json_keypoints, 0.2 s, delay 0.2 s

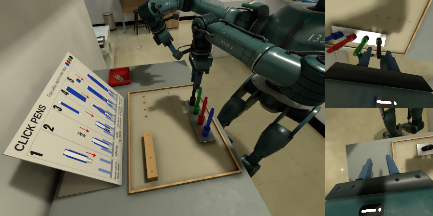R 334 -364 180, -50 15 -85, 29 96 -1, 40. L 378 -147 141, 1 0 -100, -45 -89 0, 40. Base. Camera 737 210 503, -34 -61 -72, -85 52 -3
{"right": {"points": [394.7, -381.2, 281.9, 325.8, -392.3, 179.8, 342.9, -335.1, 179.5]}, "left": {"points": [376.9, -146.5, 261.3, 364.2, -173.8, 141.3, 391.0, -120.1, 141.3]}, "base": [0.0, 0.0, 0.000]}

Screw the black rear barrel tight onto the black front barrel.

{"right": {"points": [394.7, -381.0, 282.0, 325.9, -392.2, 179.9, 343.0, -334.9, 179.6]}, "left": {"points": [375.6, -109.4, 329.3, 365.7, -137.9, 209.3, 387.1, -81.8, 209.3]}}
